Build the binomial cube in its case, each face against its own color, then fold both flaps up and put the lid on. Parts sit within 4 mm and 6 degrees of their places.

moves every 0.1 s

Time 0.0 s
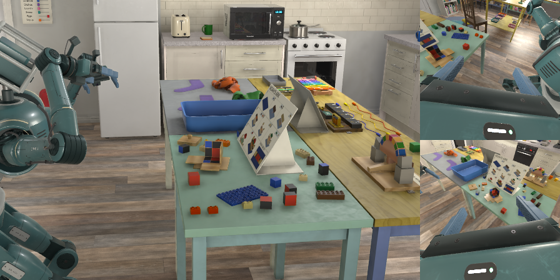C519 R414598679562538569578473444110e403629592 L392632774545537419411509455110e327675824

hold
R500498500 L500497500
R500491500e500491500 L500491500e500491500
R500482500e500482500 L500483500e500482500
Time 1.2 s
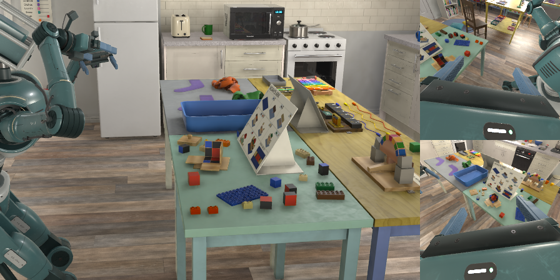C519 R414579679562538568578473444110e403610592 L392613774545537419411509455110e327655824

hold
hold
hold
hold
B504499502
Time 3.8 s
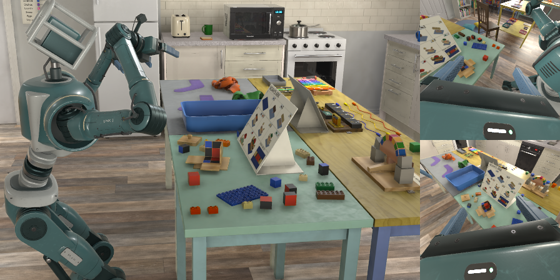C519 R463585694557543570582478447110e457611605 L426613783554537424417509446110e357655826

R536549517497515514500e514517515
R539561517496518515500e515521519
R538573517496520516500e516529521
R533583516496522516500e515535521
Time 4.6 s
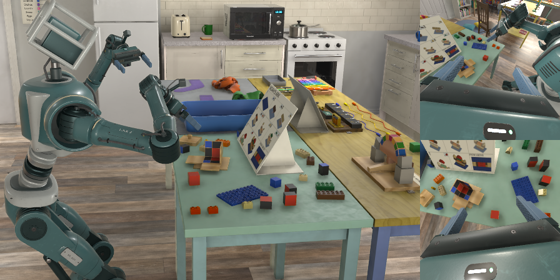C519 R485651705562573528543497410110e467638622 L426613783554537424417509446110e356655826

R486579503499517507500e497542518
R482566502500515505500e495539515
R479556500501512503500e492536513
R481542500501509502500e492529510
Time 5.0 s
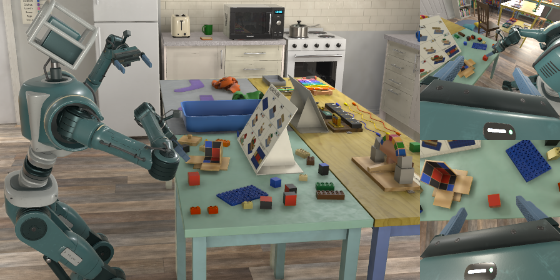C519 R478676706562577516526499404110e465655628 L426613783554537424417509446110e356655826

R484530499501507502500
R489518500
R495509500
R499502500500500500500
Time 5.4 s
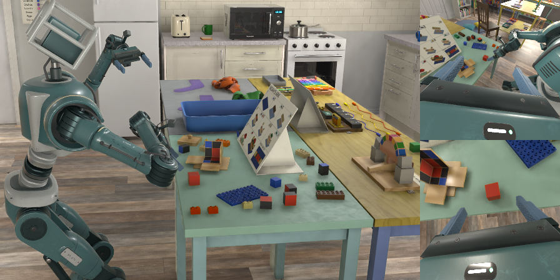C519 R473685705562577513520500402110e463661630 L426613783554537424417509446110e356655826

hold
hold
R505504500500500500460e501495496
R510509499500501500460e503489492
R517517498500501500460e504484488
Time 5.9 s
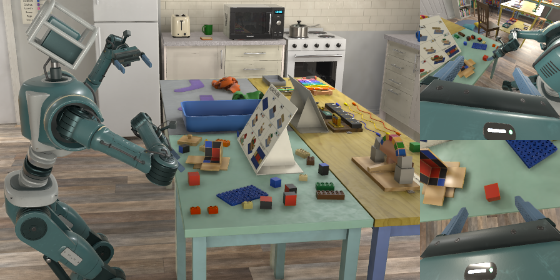C519 R475687705562577512520500402100e464658629 L426613783554537424417509446110e356655826

R521522498500501501460e501490489
R522523500500500501465e498498491
R518521503e498502495
R513517503
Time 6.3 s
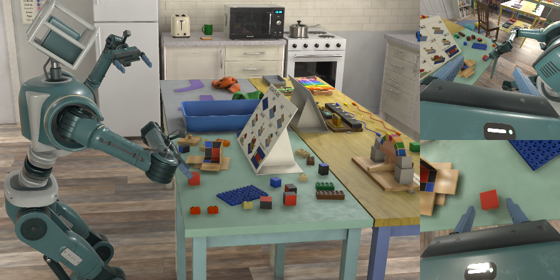C519 R483695705562578512519500402069e464656625 L426613783554537424417509446110e356655826

R509512502
R505507501
hold
hold
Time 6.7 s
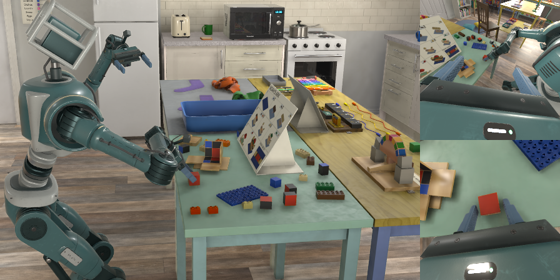C519 R486699706562578512519500402056e463657625 L426613783554537424417509446110e356655826

hold
hold
hold
R499499500
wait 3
R500500500501500500478
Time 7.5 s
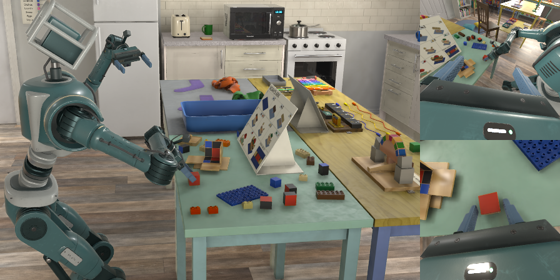C519 R486699706562578512519500402056e463657625 L426613783554537424417509446110e356655826

hold
hold
hold
hold
hold
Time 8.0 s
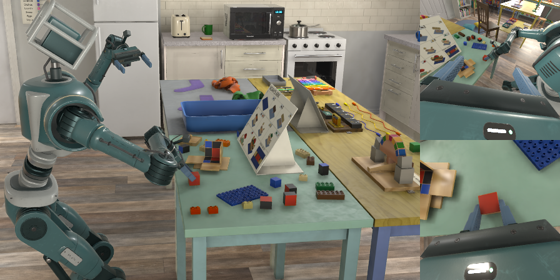C519 R486699706562578513519501402038e463657625 L426613783554537424417509446110e356655826

R500497500499500500493
R500490500499500500504
R501480501
R501471501
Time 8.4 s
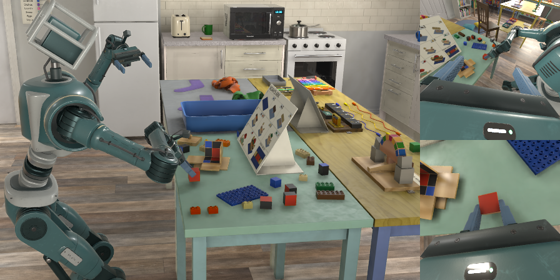C519 R486694706561578512519500402038e464656625 L426613783554537424417509446110e356655826

R502466508500502499500
R503468521500504500500e513482529
R506476535500507500500e516473544
R508485543500508500500e513471553
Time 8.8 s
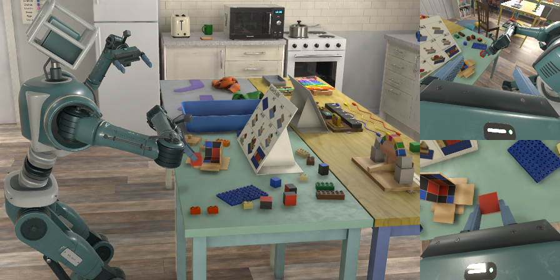C519 R488682716562578508512500401038e469648636 L426613783554537424417509446110e356655826

R509491548500509500500e508473557
R509494549500509500500e501482559
R509494550500509500500e496483557
R508494549500509500500e491482557
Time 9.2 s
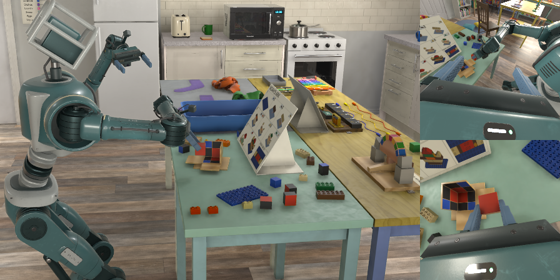C519 R492679736563578499498500400038e470639660 L426613783554537424417509446110e356655826

R508493547500508500500e487485554
R507494543501507500500
R506496534501506500500
R505497524501504500500
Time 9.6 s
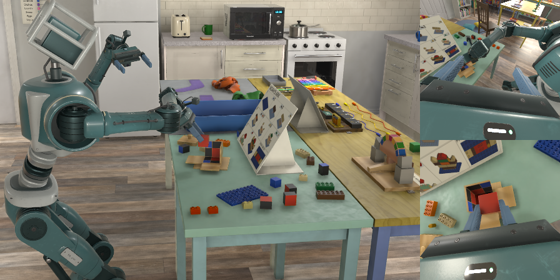C519 R495676752562578492488500401038e464635680 L426613783554537424417509446110e356655826

R503499514500502500500
R502500506
hold
hold
hold
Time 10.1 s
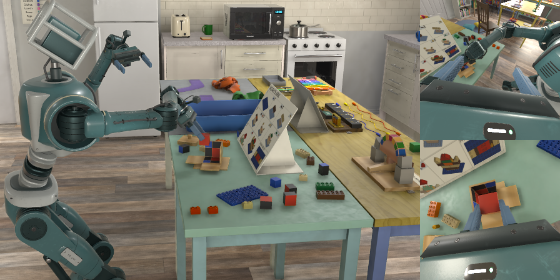C519 R496676755562578492487500401038e462634685 L426613783554537424417509446110e356655826

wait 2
R502505500
R506512501
R510521502
R513526503500499500500
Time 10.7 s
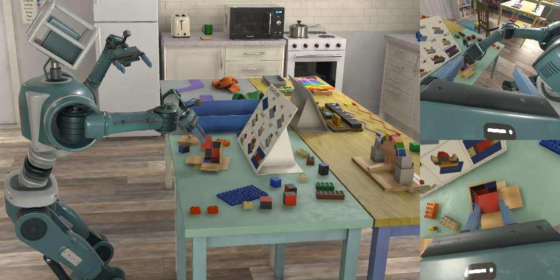C519 R498681755562578492487500401038e461636685 L426613783554537424417509446110e356655826

R514527502
R515523501
R514520499
R513516499
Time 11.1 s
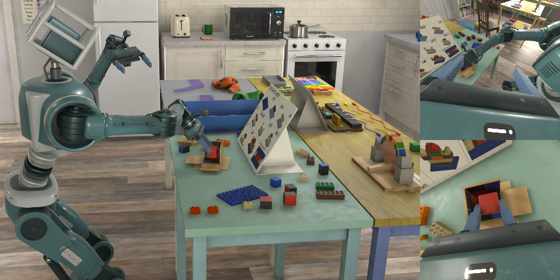C519 R504691755562578492488500401038e460641686 L426613783554537424417509446110e356655826

R510512499
R506508500
R503504500
hold
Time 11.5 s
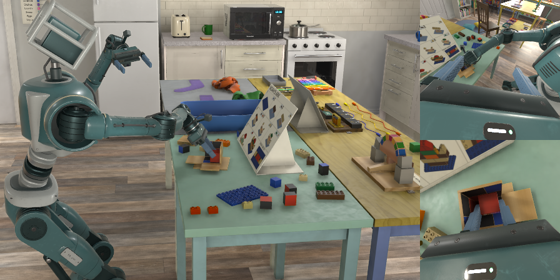C519 R507695755562578492488500401038e460643686 L426613783554537424417509446110e356655826

hold
R500500500501500500510
R500500500501500500504
R500500500500500500500
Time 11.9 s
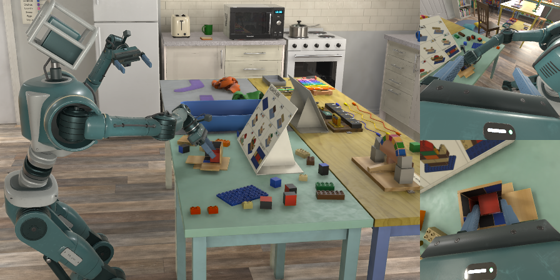C519 R507695755562578493488501401042e460643686 L426613783554537424417509446110e356655826

hold
R499499500
R496494500
R491488500
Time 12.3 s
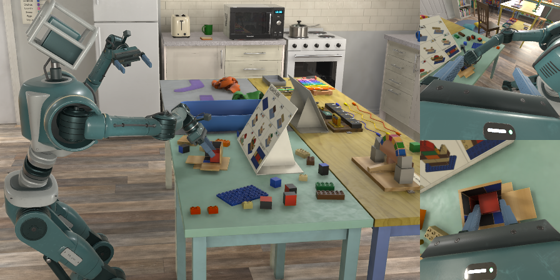C519 R506693755562578493488500401042e460643686 L426613783554537424417509446110e356655826

R484479501
R479473502
R476468502
R478469498
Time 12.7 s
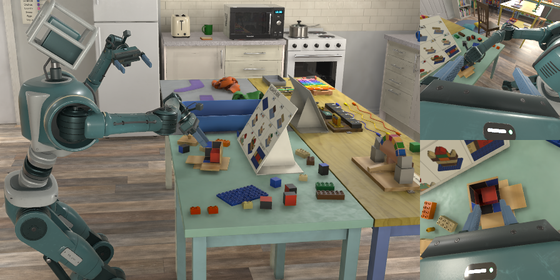C519 R497682756562578493488500401042e461638685 L426613783554537424417509446110e356655826

R494477483500499500500
R512489467500498500500
R526498457500497500500
R530502456500497500500
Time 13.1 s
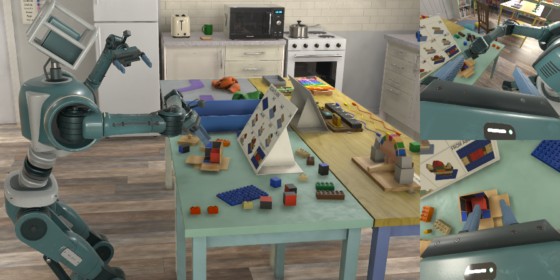C519 R502677743563578495491501400042e467635673 L426613783554537424417509446110e356655826

R532504456499497500500
R532505456499497500500
R532505456500497500500
R532505456500497499500
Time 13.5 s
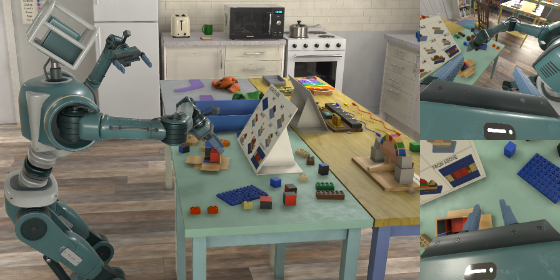C519 R516679724563578498496500400042e471636653 L426613783554537424417509446110e356655826

R531505457500497499500
R531505457500497500500
R532505456500497500500
R532504456
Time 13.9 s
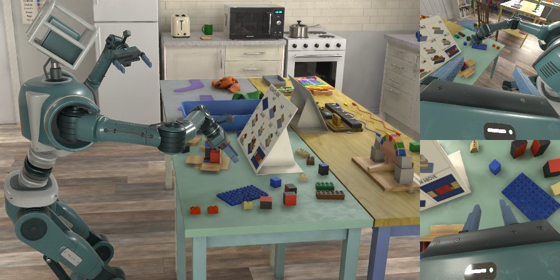C519 R528681705563577500500500400042e471636636 L426613783554537424417509446110e356655826

R532504456500498499500
R531504457500497500500e493499470
R532505456500497500500e492497471
R532504456500497499500
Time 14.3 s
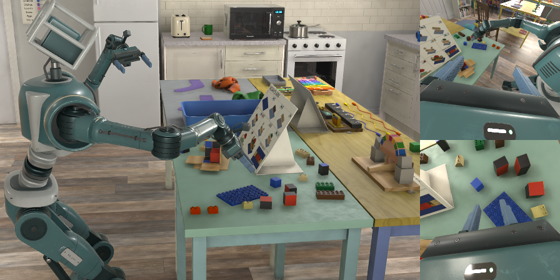C519 R541683687563577503504500400042e468636623 L426613783554537424417509446110e356655826

R532505456500497499500
R531505457500497500500
R529504460500497500500
R526503465
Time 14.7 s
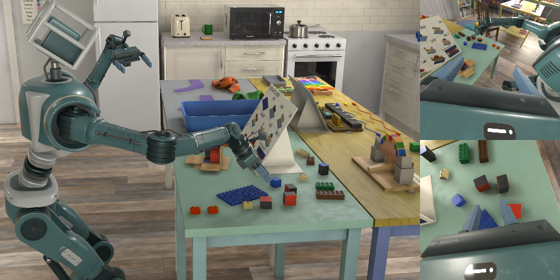C519 R552685671563577506508500400042e465637615 L426613783554537424417509446110e356655826

R519502473500498499500
R512502483
R506501491
hold
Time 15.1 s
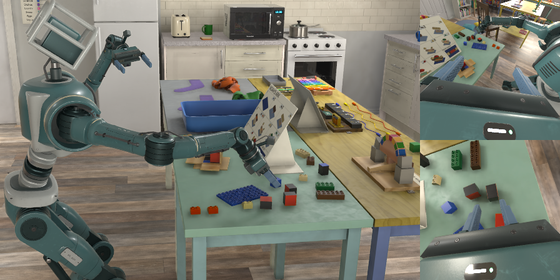C519 R558685663564577507510500400042e464637614 L426613783554537424417509446110e356655826

hold
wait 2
R505505500500500500505
R510510500500501500500
R515517500
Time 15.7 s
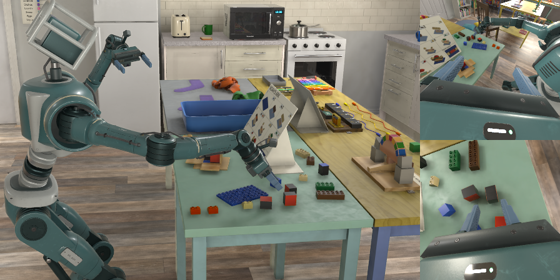C519 R561688663564577506509500400047e465638615 L426613783554537424417509446110e356655826

R518521500500501500500
R519522499500502500500
R518520499500502500500
R514515500
